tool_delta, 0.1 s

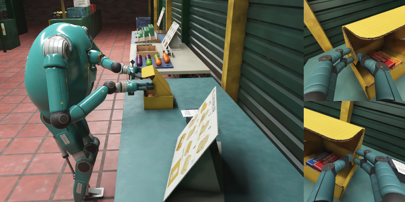R -12 489 1428, 92 12 38, 40 -32 -86, 1, tips 0 -10 146, 12 12 147, -12 4 146. L -20 492 1662, 94 13 -33, -35 32 -88, 7, tips 0 12 145, 12 -17 148, -12 -7 146. Base. Camera 1410, 0 37 93, 100 1 0

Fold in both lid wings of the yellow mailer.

R497498502501499499499t500509496i500489496m500495497 L499499501500499500511t500506500i500495499m500489500 B500500500
